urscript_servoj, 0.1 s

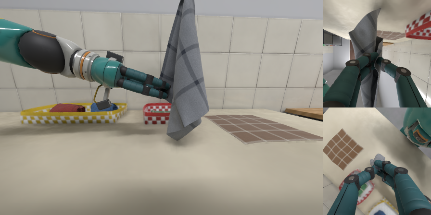R joints 166 38 -112 67 144 -115 -83, 441 -64 1131, -26 -28 -92, -73 69 0, 0, tips 0 -3 145, 12 2 147, -12 4 147. L joints 102 76 -82 125 -27 11 19, 448 -19 921, 10 -95 -31, 99 11 0, 0, tips 0 6 146, 12 -5 148, -12 -3 147. Torso joints 359. Base. Head -3 12. Camera 185 -5 934, 98 -5 -21, -5 -100 0
servoj([2.8999, 0.6553, -1.9556, 1.1755, 2.5190, -2.0148, -1.4404]) # right
rq_move(255) # right
set_thumb([0.000, -0.003, 0.145]) # right
set_index([0.012, 0.002, 0.147]) # right
set_middle([-0.012, 0.004, 0.147]) # right
servoj([1.7783, 1.3211, -1.4261, 2.1832, -0.4722, 0.1842, 0.3309]) # left
rq_move(255) # left
set_thumb([0.000, 0.006, 0.146]) # left
set_index([0.012, -0.005, 0.148]) # left
set_middle([-0.012, -0.003, 0.147]) # left
set_torso([0.359])
set_base([0.000, 0.000, 0.0000])
set_head([-0.0505, 0.2103])

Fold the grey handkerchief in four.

rq_move(254) # right
set_thumb([0.000, 0.009, 0.139]) # right
set_index([0.012, -0.008, 0.142]) # right
set_middle([-0.012, -0.006, 0.142]) # right
set_thumb([0.000, -0.009, 0.139]) # left
set_index([0.012, 0.009, 0.141]) # left
set_middle([-0.012, 0.009, 0.142]) # left
